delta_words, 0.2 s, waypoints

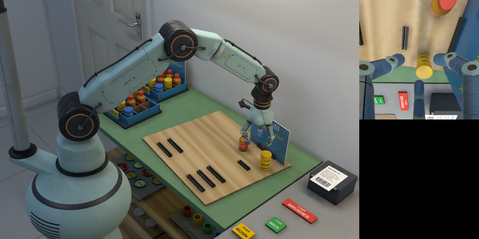R 283 938 1279, 0 100 0, 98 0 19, 52, tips 0 -34 146, 29 17 146, -29 17 146. Base. Camera 1064, 0 55 83, 100 0 0

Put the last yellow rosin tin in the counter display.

R right 28 down 9 near 16 ccw 1 tipright 1 close 1t500500500i500500500m500500500 B500500500
